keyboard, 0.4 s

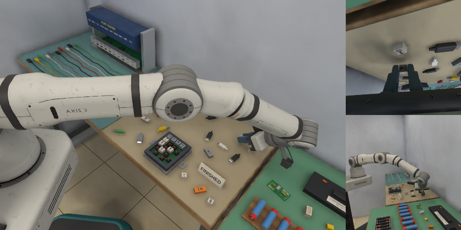R 270 630 549, -40 73 55, -81 0 -59, 16. Base. Camera 1479, 3 69 72, 100 -4 0

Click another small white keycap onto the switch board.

> a4 r16 w4 k25 l18 x4
